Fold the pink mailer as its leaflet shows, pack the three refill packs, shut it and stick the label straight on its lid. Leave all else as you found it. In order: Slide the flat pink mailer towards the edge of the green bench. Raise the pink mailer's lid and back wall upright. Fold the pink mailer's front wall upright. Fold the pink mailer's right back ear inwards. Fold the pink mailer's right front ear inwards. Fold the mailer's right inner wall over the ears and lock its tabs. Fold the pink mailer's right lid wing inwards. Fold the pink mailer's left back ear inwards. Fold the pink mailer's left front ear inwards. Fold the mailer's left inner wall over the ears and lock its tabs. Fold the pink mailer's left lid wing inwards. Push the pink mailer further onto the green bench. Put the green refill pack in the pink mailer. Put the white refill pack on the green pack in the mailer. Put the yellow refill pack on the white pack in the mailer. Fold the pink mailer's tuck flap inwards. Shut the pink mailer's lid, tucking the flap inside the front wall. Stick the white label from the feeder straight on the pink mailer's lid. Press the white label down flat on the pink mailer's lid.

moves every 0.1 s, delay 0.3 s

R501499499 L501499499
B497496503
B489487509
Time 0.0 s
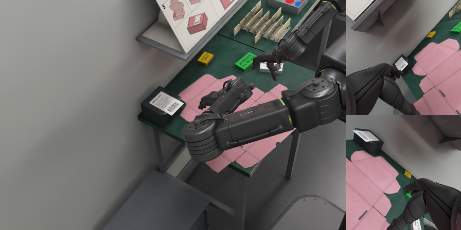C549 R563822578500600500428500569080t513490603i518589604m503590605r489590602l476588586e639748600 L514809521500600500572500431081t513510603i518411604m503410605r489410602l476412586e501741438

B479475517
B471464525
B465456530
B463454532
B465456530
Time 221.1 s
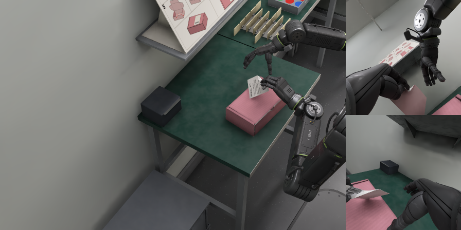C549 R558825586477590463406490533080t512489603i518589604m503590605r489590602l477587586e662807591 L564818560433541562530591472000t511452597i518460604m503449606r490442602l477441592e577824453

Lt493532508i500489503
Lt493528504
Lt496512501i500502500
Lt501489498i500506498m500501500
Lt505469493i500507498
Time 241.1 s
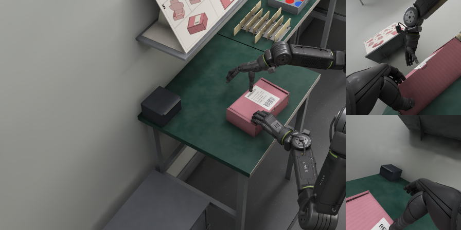C549 R540832573466589469410479539080t510493604i518589604m503590605r489590602l477587586e649815579 L557843534456569558545573448045t513489604i518433605m503431605r490432602l477430592e582819422

R500499498t499499500
R503491496
R521488488t498498499
R543490480 Li500502500
R558498473
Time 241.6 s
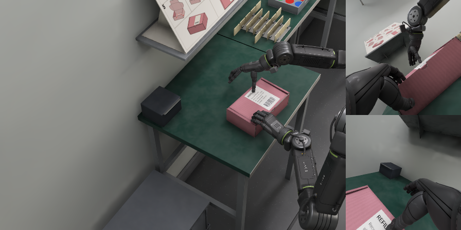C549 R542834574467589469410480538080t514490603i518589604m503590605r489590602l477587586e651815580 L556843534456569558545573448044t513489604i518433605m504431605r490432602l477430592e582819422

R560505472
R542512480
R522516489 Lm500527492
R506513496
hold
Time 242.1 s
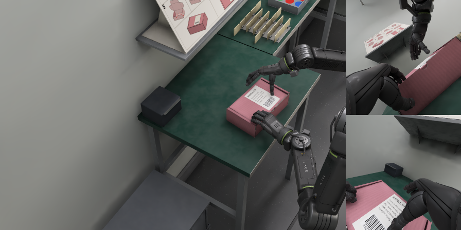C549 R561832565465589470411478539080t512489603i518589604m503590605r489590602l477587586e667818578 L556843534456569558545573448044t513489604i518433605m504431605r490432602l477430592e582819422

R497503502
R494502505t500501500 Li500501500
R488502510t500501501
R481500516
R474500522t498503501
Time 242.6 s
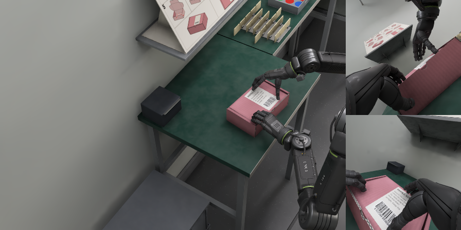C549 R564836564466589469410479539080t513488602i518589604m503590605r489590602l477587586e673819576 L557843534456569558545573448045t513489604i518433605m503431605r490432602l477430592e582819422

R468499526t497505501
R463499531
R461499533t497505501
R471499525t497504501
Rt497502500
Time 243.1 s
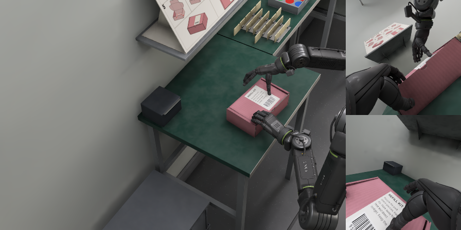C549 R554835572466589469410479538080t514488602i518589604m503590605r489590602l477587586e665817579 L557843534456569558545573448045t513489604i517433605m503431605r490432602l477430592e582819422

R495500504t497500499
Rt497497498
Lm502527491
hold
hold
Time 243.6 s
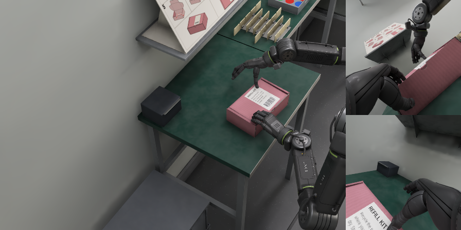C549 R546835579466589469410479539080t513490602i518589604m503590605r489590602l477587586e655814583 L557843534456569558545573448045t513489604i517433605m503431605r490432602l477430592e582819422

R500502500t499499500 Lm500527491
R499502501
hold
R499502500
Rt499500500
hold
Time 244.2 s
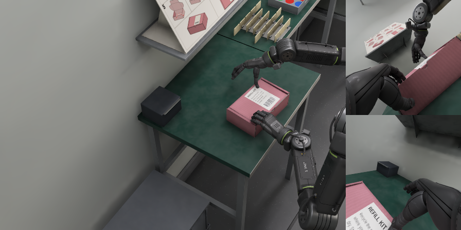C549 R545835580466589469410479539080t512487601i518589604m503590605r489590602l477587586e655814583 L556843534455569558545573448045t513489604i518432605m504431605r490432602l477430592e582819422

Rt499500500
Rt500499500
R499503499
R501504497
R507505492
R516505485
R525506477e526508493 Lm499527492
R532505471
R536505469
R533505470t498500499
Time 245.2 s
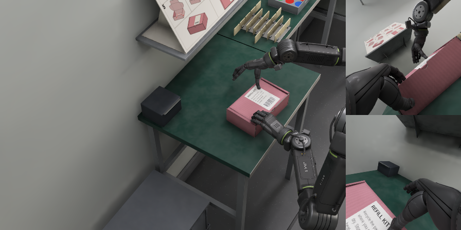C549 R546835578466589469410479538080t513486601i518589604m503590605r489590602l477587586e657814582 L556843534455569558545573448045t513489604i518432605m504431605r490432602l477430592e582819422

R526505475t497500499
R515504480
R503504483
R491503482
R482503478t498500500
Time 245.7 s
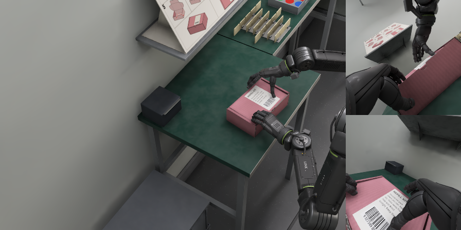C549 R561836566466589469410479539080t514487601i518589604m503590605r489590602l477587586e669818578 L557843534456569558545573448045t513489604i517432605m502431605r490432602l477430592e582819422

R478503476
R479503478t500503502
R480503486
R481503497t501504502 Lm502527491
R477502509
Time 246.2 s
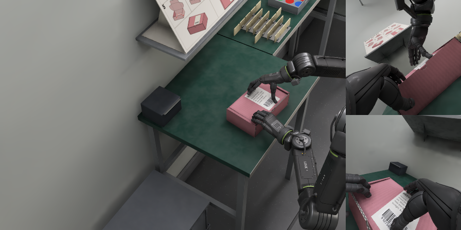C549 R558836558466589469410479538080t510483598i518589604m503590605r489590602l477587586e666821573 L557843534456569558545573448045t513489604i517432605m502431605r490432602l477430592e582819422

R471502521t501505503
R466501529 Lm502527491
R463500533t498505503
R466500531t496505502
R472501526t494505502
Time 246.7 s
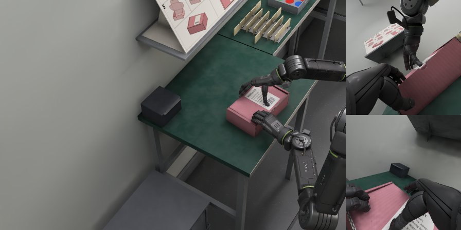C549 R551837557467589469410480538080t513481598i518589604m503590605r489590602l477587586e657821571 L557843534456569558545573448045t513489604i518432605m502431605r490432602l477430592e582819422

R483501520
R494501515t493506502
R504501514
R511502517t492505502
R517502520
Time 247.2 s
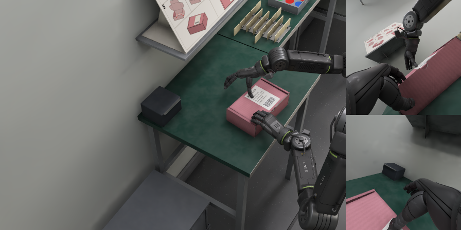C549 R537836569467589469410480538080t515481598i518589604m503590605r489590602l477587586e646816576 L556843534456569558545573448045t513489604i518432605m504431605r490432602l477430592e582819422

R521503524t492502501
R519503521t491502500
R513503515
Rt490501499
hold
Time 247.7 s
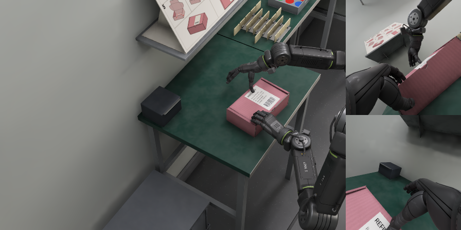C549 R541836576466589469410479539080t515486601i518589604m503590605r489590602l477587586e651814580 L556843534456569558545573448045t513489604i518432605m504431605r490432602l477430592e582819422

Rt490501499
hold
R501498502 L502506500
R502488504 L504500498i499502500
R505479505502500500500 L503494497497500497500
R510475506503502499500t497501500 L502487495495501496500
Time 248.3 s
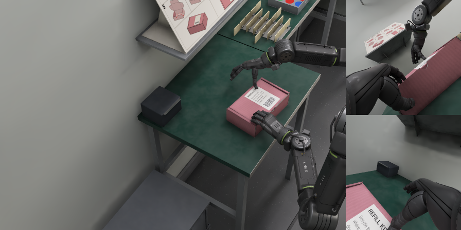C549 R544836579466589469410479539080t513486600i518589604m503590605r489590602l477587586e654814582 L556843534456569558545573448045t513489604i518432605m504431605r490432602l477430592e582819422

R518475506505503497500t505502503 L496483492494501495500i500499500m499521493
R528477507506504496500t508502503 L490479488493501495500m499512496
R539479508507504495500 L482476483492501495500m499495503
R551481510508505495500e539490516 L476474478492502496500m499483507
R562483512508505495500 L469474473492502496500m500482506
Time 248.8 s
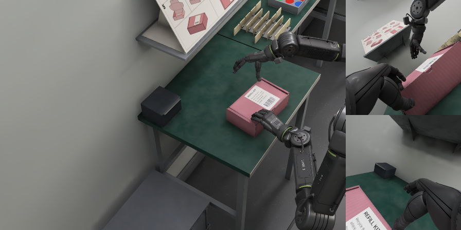C549 R547828581467590472411479540080t506488601i518589604m503590605r489590602l477587586e655812584 L556840533459573555547569445033t513489604i517434605m504453598r490432602l477430592e580818420

R573486513508504495500 L463472469492502496500m500484504
R583489515507504494500 L456471465492502495500e457438471
R593492517507505494500 L450470461492502495500e459426469
R580495513506504495500 L456474466493501496500m500498500
R551497507 L473484478
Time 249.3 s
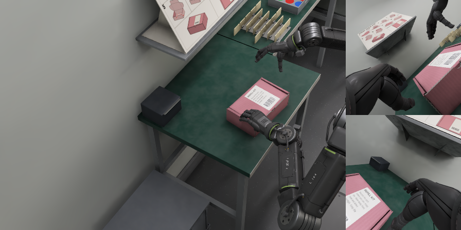C549 R569820587471595485413480544080t512489603i518589604m503590605r489590602l477587586e673808590 L545830523465581547550558436041t513489604i517433605m503437605r490432602l477430592e566805412

L489493491
hold
hold
hold
hold
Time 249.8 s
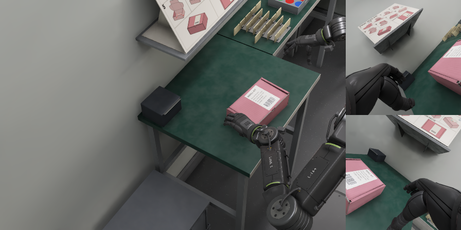C549 R596818592476597494414481547080t512489603i518589604m503590605r489590602l477587586e701793594 L531821511470586540552550431044t513489604i517433605m503432605r490432602l477430592e554782403

hold
R503499499 L503500499
R503499499 L503500498
hold
hold
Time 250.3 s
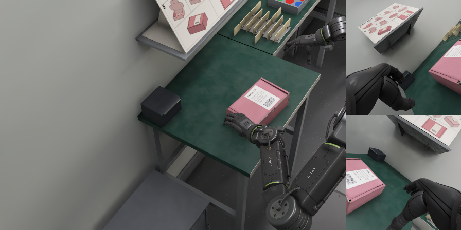C549 R596818592476597493414482547080t512489603i518589604m503590605r489590602l477587586e701792594 L530821511470587540552550431044t513489604i517433605m503432605r490432602l477430592e554782403

hold
hold
hold
hold
hold
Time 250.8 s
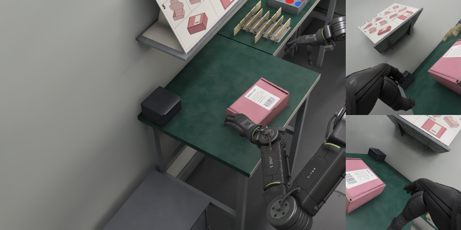C549 R597818592476597493414482547080t512489603i518589604m503590605r489590602l477587586e702792594 L531821511470587540552550431044t513489604i517433605m503432605r490432602l477430592e555782402

hold
hold
hold
hold
hold
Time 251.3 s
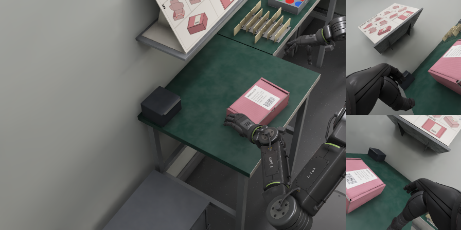C549 R597818592476597493414482547080t512489603i518589604m503590605r489590602l477587586e702792594 L531821511470587540552550431044t513489604i517433605m503432605r490432602l477430592e555782402

done
